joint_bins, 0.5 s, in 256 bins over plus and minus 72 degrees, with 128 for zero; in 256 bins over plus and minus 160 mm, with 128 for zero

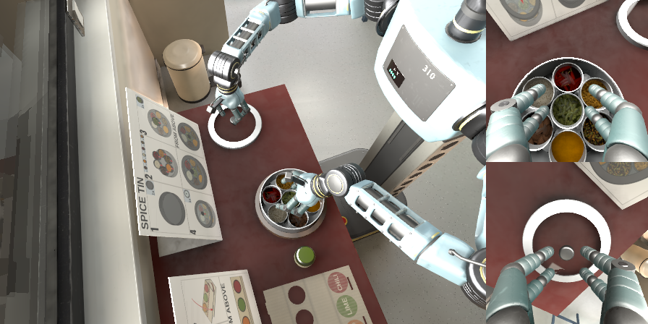R joints 69 43 -70 88 -105 94 -81, 526 -227 76, 0 0 -100, 53 -85 0, 37, tips 19 -26 131, 19 27 131, -19 27 131, -19 -27 131. L joints 92 53 -109 125 -126 51 -39, 470 101 76, 45 -30 -84, -56 -83 0, 60, tips 19 38 131, 19 -38 131, -19 -35 131, -19 36 131. Torso joints 712. Base. Camera 632 345 910, -8 -42 -90, -94 33 -7

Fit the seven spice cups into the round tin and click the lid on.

124 127 126 125 125 123 127 17 128 138 125 128 113 123 128 113 122 128 143 123 128 128 128 128 128 128 128 140 128 128 128 128 128 128 128 126 128 128 130 128 128 128 128 128
